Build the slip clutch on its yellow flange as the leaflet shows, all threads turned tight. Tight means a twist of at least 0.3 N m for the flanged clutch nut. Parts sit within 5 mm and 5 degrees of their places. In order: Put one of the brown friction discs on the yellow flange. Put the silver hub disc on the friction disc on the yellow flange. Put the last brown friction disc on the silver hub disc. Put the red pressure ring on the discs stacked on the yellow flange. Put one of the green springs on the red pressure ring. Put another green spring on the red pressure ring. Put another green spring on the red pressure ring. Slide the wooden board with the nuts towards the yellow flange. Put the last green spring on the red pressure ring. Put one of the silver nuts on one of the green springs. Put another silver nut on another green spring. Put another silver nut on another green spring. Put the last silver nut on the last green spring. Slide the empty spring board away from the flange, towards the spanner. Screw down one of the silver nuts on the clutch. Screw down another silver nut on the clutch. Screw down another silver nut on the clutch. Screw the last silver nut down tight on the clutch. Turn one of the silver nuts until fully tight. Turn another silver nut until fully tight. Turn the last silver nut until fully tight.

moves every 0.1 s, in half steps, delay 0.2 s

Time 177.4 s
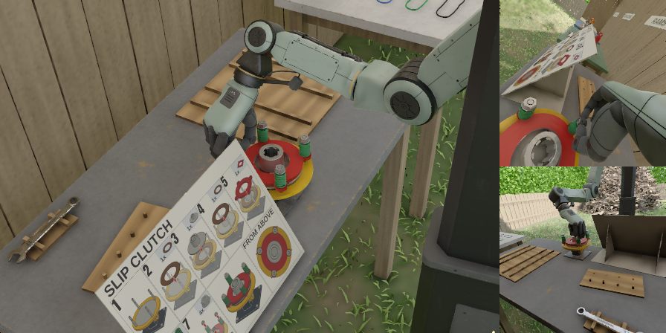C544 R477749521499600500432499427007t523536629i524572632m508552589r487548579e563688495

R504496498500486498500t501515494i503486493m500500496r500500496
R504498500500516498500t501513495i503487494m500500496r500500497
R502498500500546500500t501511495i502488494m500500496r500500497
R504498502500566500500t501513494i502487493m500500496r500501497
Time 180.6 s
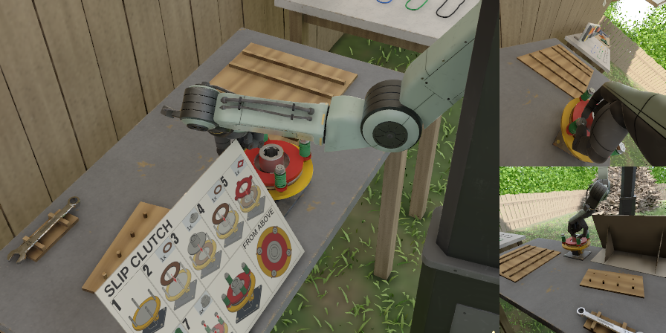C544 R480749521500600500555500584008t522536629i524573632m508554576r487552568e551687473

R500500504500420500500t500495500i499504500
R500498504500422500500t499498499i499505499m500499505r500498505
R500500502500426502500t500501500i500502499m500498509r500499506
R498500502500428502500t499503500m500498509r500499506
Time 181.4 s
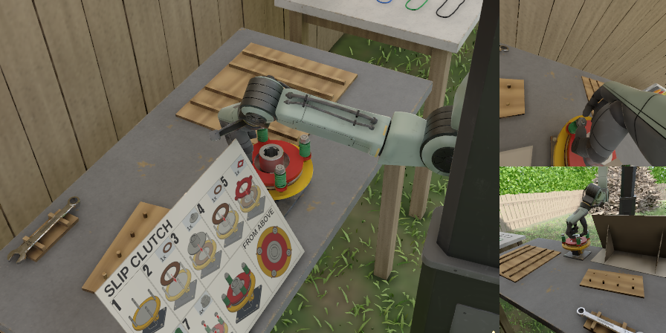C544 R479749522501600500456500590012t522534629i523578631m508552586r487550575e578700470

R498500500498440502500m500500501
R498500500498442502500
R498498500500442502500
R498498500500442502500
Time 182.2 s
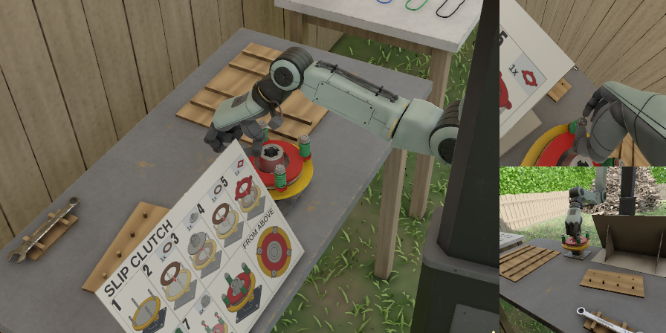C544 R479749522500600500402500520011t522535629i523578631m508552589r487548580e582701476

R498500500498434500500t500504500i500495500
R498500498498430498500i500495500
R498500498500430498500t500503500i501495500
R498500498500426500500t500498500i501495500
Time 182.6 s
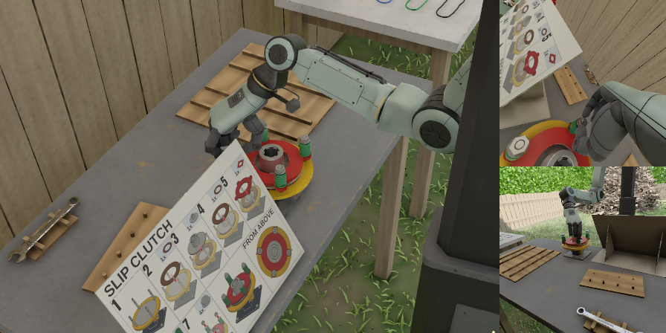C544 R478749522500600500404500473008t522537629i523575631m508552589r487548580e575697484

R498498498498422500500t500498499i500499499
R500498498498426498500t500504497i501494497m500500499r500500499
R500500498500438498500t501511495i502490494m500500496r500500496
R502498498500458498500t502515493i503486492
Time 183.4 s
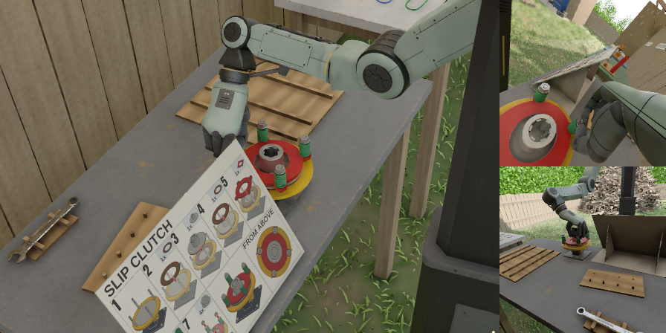C544 R477749521500600499459500409006t522537629i525572631m508552585r487548576e554680501

R504500502502574500500m500500496r500501497
R504500502502576500500
R502500502500576500500m500500497r500501497
R502500502500574502500
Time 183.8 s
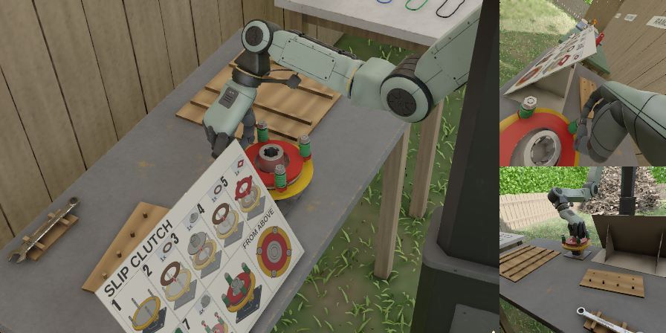C544 R478749522500600500423500436006t521537629i526572631m508552580r487549572e566690493

R504500502500570502500m500501498r500501497
R504500500500564500500
R502500500502562500500
R502500500502560500500m500501499r499501499
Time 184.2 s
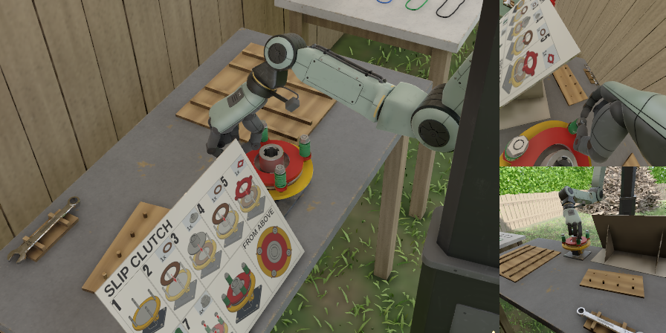C544 R478749522500600499401500486006t521538629i526572631m508552577r487550569e577698482

R504500500500560500500
R504500500500560500500
R502500500502558500500
R502500500502558500500
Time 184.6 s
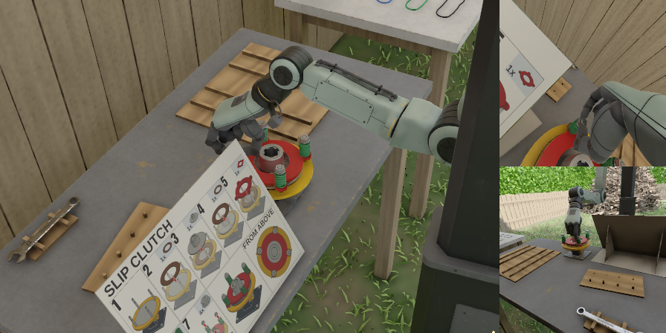C544 R478749522500600499405500532007t521538629i526572631m508554576r486551567e583701475

R504500500502558500500
R502500500500558500500t505515493
R502500498500558500500
R502500498500560500500
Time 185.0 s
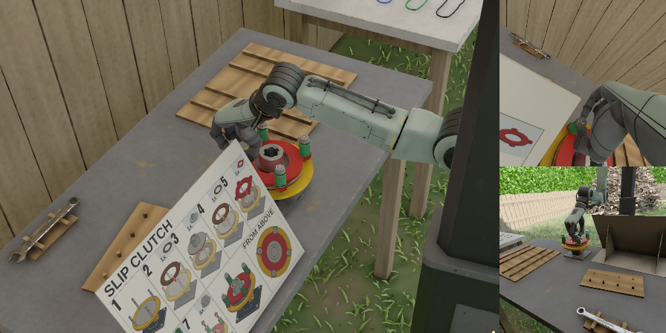C544 R479749522500600500429500570007t521537629i526572631m508554576r486551567e583702471

R502500498500564498500
R502500498500568498500
R500500498500572500500
R500502496500576500500
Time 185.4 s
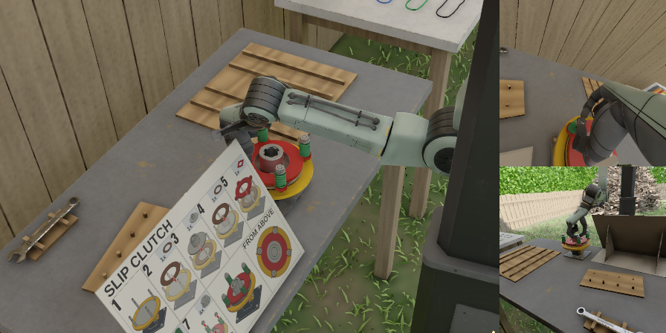C544 R480749522499600500468500595007t523537629i526572631m508554576r486551567e576700470

R500500496500580498500
R500500498498576498500t502510496i500490495
R498500498498562498500t500502499i500497499
R500500500500544498500t500499500i500501500
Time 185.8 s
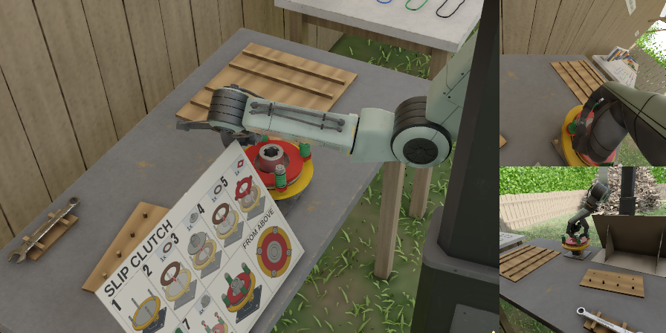C544 R480749521499600501526500597007t523537629i526572632m508554576r486551567e560693471

R500500500500522500500
R500500500498506500500t500499500i500502500
Rt500499500i500502500
Rt500495501i500504500
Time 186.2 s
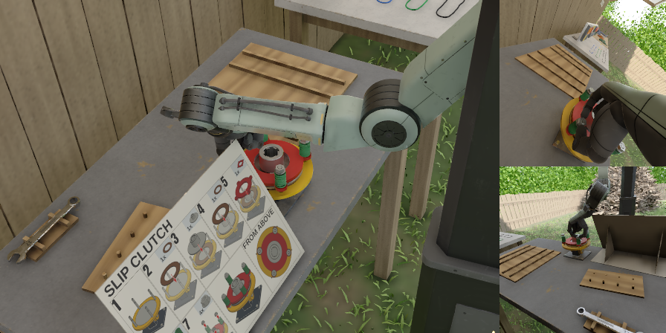C544 R480749521500600501557499582008t522536629i526573632m508554576r486551567e550686473

Rt501495500i500504500
Rt501497500m500500501r500499501
R500500500500494500500t500501499i499502499m500499506r500498506
R502500500500484500500t499503499i498501499m500500507r501499506
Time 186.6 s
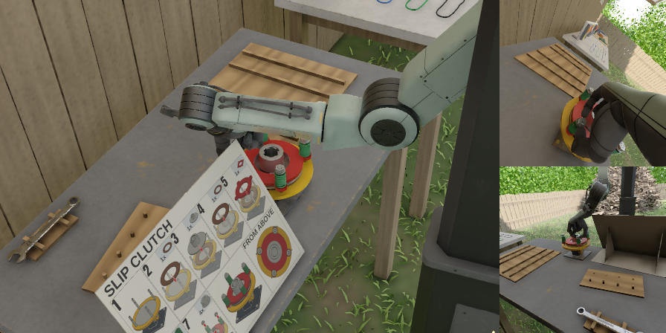C544 R480749521500600500557500582014t522532630i526576632m508554576r486551567e549686474

R502500500500460500500m500500507r501499506
R500500502500436500500t500502500m500500507r501499507
R500500502500424500500t500501500m500499506r500499506
R500500504500422502500m500499505r500499505
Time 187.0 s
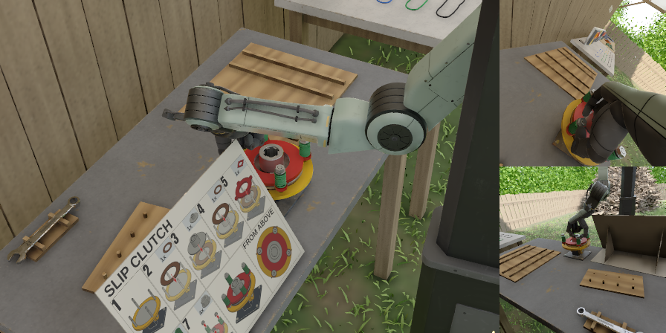C544 R480750521500600500544500590014t522533629i524578631m508554583r487550573e554689472

R500500504500424502500
R500500502500428502500
R498500502500432502500
R498500502500436502500
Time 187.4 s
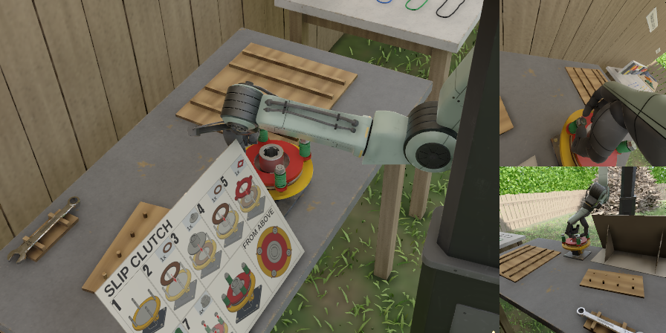C544 R480750522500600500487500599012t522534629i524578631m508552589r487548579e571698470

R498500502500438502500
R498500502500440502500
R498500500500440502500
R498500500498442502500
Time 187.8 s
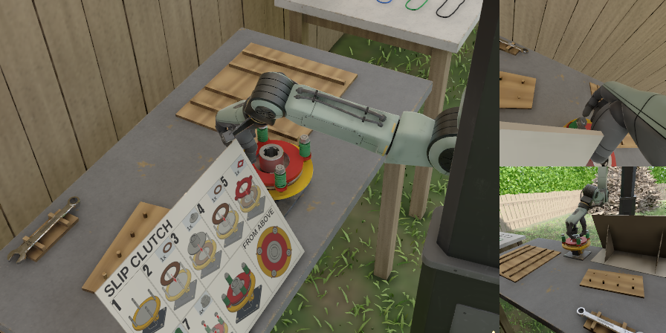C544 R479750522500600500441500581012t522534629i524578631m508552589r487548580e581701470

R498500502498442500500
R498500502500442500500t500502500i500497500
R498500500498442500500t500505500i500495500
R498498500498442500500i500495500
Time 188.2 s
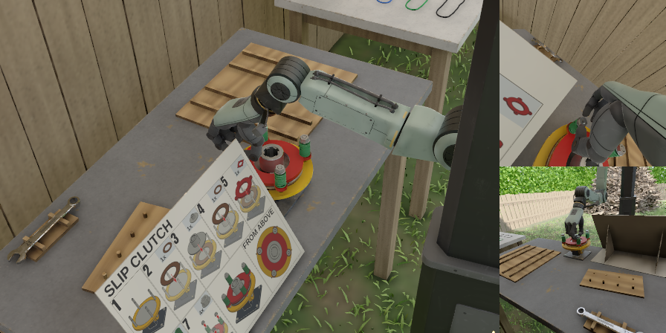C544 R479750522500600500411500546012t522534629i524578631m508552589r487548580e584702473

R498498500498442502500i501495500
R498500500498440500500t500497500i501495500
R498500500500436500500t500500499i500498499
R498500498500434500500t500506497i501493496m500500497r500501497
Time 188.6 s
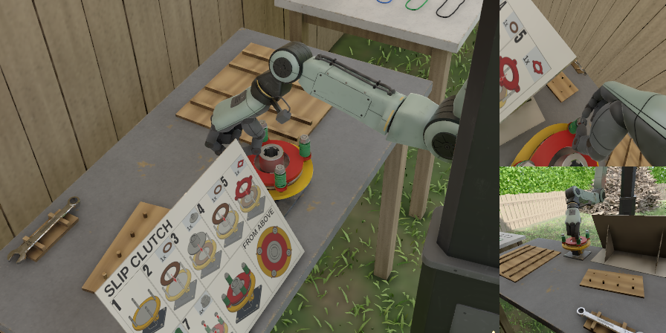C544 R478749522500600500400500503006t522537629i524573631m508552589r487548580e580700479

R500500498498434498500t501512494i502489493m500499496r500500496
R500500498498442498500t502513494i503487493
R500500498498458500500t502515493i503485492m500500496r500500497
R500500498500486500500t501515493m500500496r500500497
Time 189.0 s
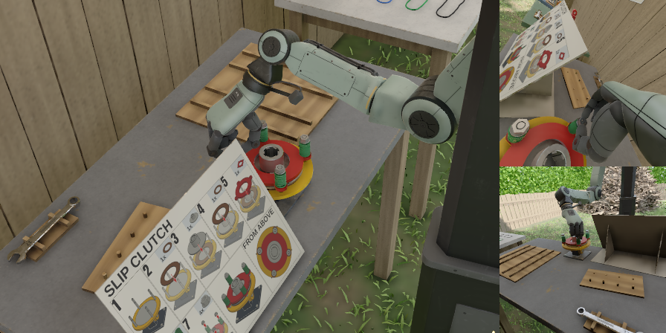C544 R478750522500600500411500455006t522537629i524572631m508552587r487549577e571694488

R502500500500516500500m500500496r500500497
R502500500500546500500t501514494i502486493m500500496r500500497
R502500502500566500500t502515493i503485492m500500496r500501497
R502500502500572500500t502514493m500500496r500501497
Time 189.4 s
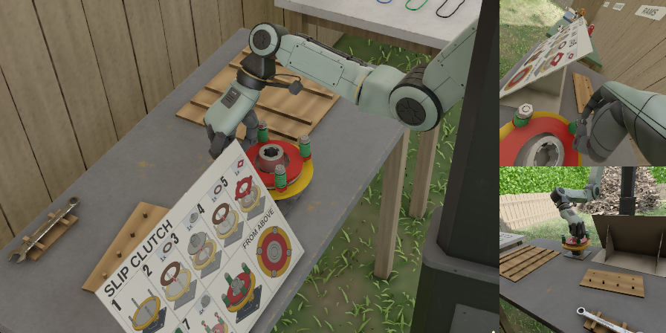C544 R478749522500600500417500444006t522537629i524572631m508552582r487548574e568692491

R502500502500568500500t502515493m500501497r500501497
R504502500500564500500t502514493i502485492m500501498r500501497
R504502500502560500500m500502498
R504502500502560500500
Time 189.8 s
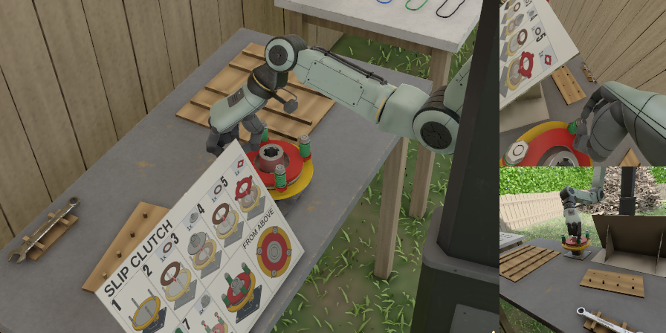C544 R478749522500600499400500491004t522539628i525570630m508552577r487549570e578699481

R504502500500560500500i503486493r499502499
R504502500500558500500
R504502498502558500500
R502502498502560500500
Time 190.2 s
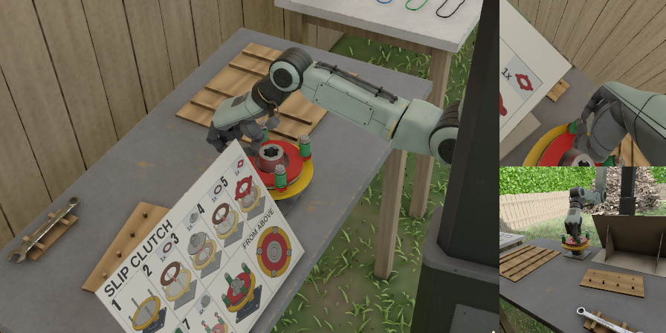C544 R479749522500600499407500536004t523539628i524570630m508554576r487551568e583701474

R502502498500560500500
R502502498500560500500
R502502498500560498500
R502502498500562498500
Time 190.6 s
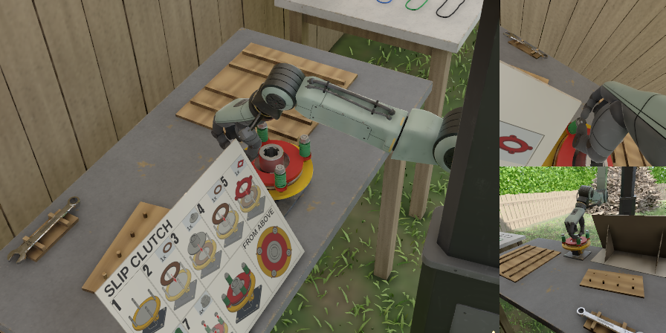C544 R479749522499600500432500573004t523539628i526571631m508554576r486552567e583702471

R502502498500566498500
R502502496500570500500
R500502496500572500500
R500502496500576498500
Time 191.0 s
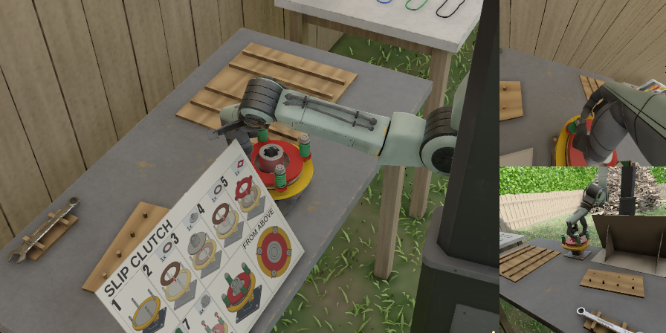C544 R480749522499600500473500596004t523539628i526570631m508554576r486552567e575699470

R500502496500580498500
R500502498500574498500t500507497i500493497
R498502498500558498500t499500500i500499500
R500502500500532498500t500499500i500501500
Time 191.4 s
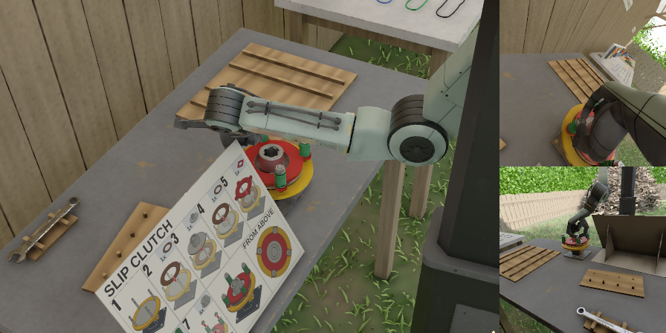C544 R480749521499600500530500595004t523539628i526570631m508554576r486552567e559692471

R500502500498502500500
R500502502498470500500t501499500i500502500
R500502502500440500500t501499500i500502500
R500502502500422500500t501495500i500506500m500500501r500500501
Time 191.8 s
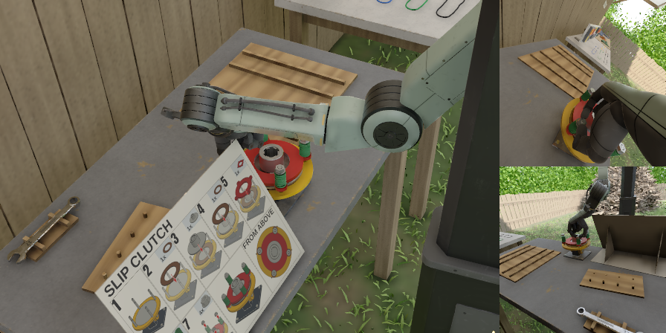C544 R480750521500600500553500585006t523538628i525571631m508554576r486552567e551687473

R500500504500420500500t500494500i499508500m500499506r500498505
R500500504500422502500t499497500i498507500m500499507r500499506
R498500502500424502500t499501500i498502500m500500507r500499506
R498498502500430502500m500500507r501499506
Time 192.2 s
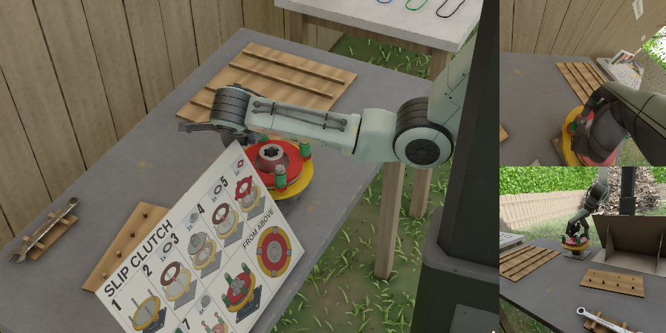C544 R480750521501600500504500600013t524533628i525577630m508554577r486552568e566696471

R498498502500436502500m500500506r501499505
R498498502500438502500i500499500m500499505r501498505
R498500502500438502500r500499503
R498498502500440502500
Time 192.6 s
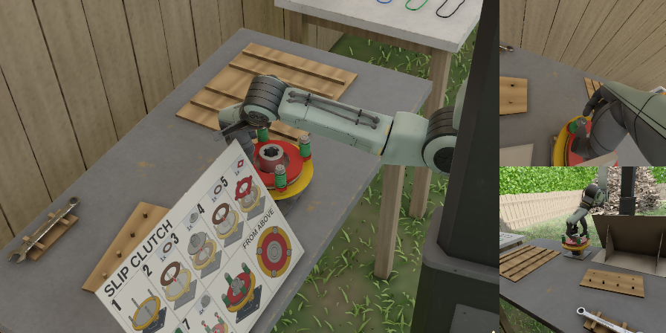C544 R479750522501600499453501588013t523534628i523579630m508553587r487550577e578700470

R498498500500442502500
R496498500500442502500
R498500502500442502500
R498498502500442502500
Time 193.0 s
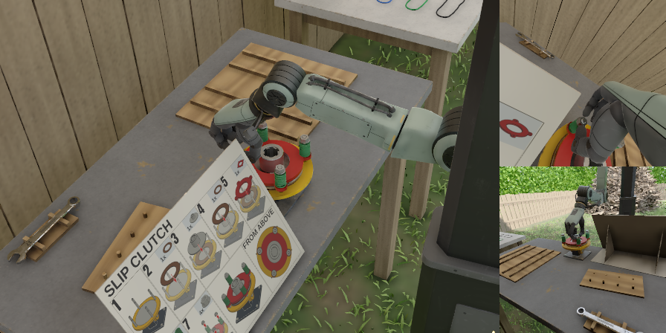C544 R479750522501600500419501558012t523534628i523578630m508552589r487549579e583702472

R498498500498442502500
R498500500498442500500
R498500500500440500500t500502500i500498500
R498500498500436500500t500504500i501495500
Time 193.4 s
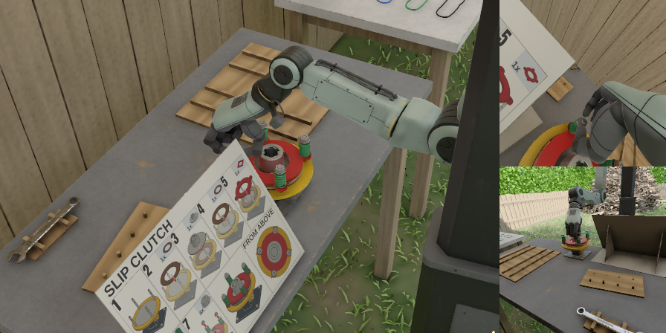C544 R478750522500600500401500517012t523534628i523578630m508552589r487549579e582701477

R498498500498434500500
R498498500498432500500t500503500i501495500
R498500498500426500500t499497500i500495500
R498500498500422498500i500495500
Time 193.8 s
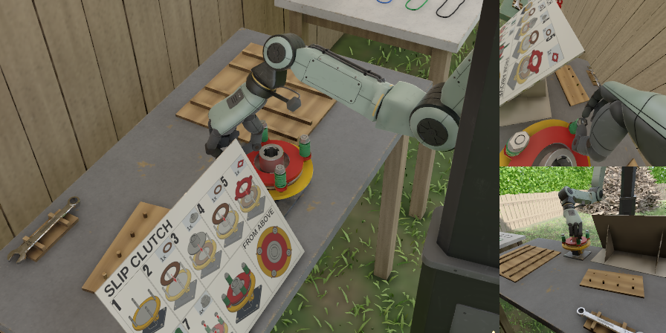C544 R478750522500600500405500469007t523537628i524574630m508552589r487549579e574696485

R498500498500426498500t500502499i500497498
R500500498498438498500t501509496i502492495m500500497r500500497
R504500500500458498500t502514494i503488492m500500496
R504498500500488498500t501513495r500500496
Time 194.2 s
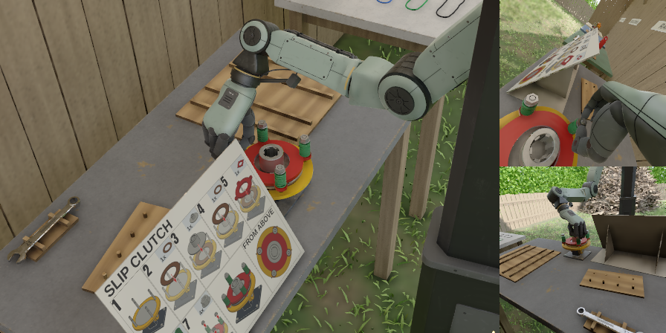C544 R477750521499600500437500422007t522535628i524571631m508552589r487549579e561687496

R504500500500520498500t501513495i502487494m500500496r500500497
R504500502500550500500m500500496r500500497
R504500502500572500500t501513495m500500496r500500497
R504502502500578500500t501513494m500500496r500501497
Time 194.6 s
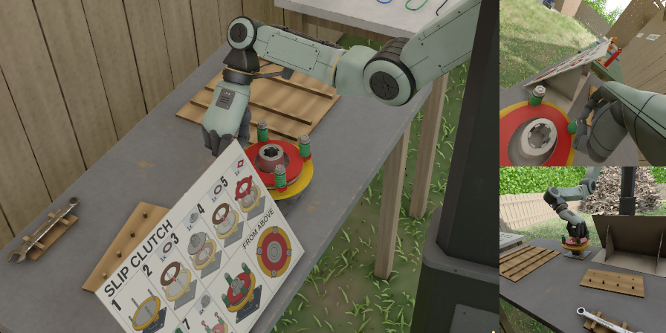C544 R477750521500600500446500416004t523539628i525571630m508552585r487549575e557684498

R504502502500576500500m500500496r500501497
R504502502500576500500
R504502500502574500500m500501497r500501497
R504502500502568500500
